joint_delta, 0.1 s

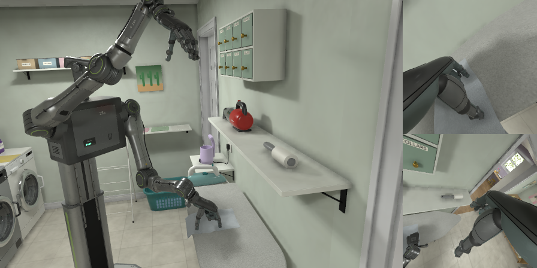R joints 122 7 34 13 -114 27, 709 41 1733, 0 0 -100, 100 0 0, 114, tips 18 -13 147, 25 124 148, 5 125 149, -15 125 145, -33 123 122. L joints 24 -8 80 -35 -78 50, 689 201 899, 1 0 -100, -75 -66 0, 71, tips 18 6 148, 18 -112 151, 7 -52 88, -12 -48 78, -26 -47 71. Torso joints 932. Camera 1395 -790 1710, -57 78 -26, 81 58 -5

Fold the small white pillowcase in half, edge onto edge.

R500500503500498501500 L469508588557501418489t500490500i500506499m500500499r500500500l501500500
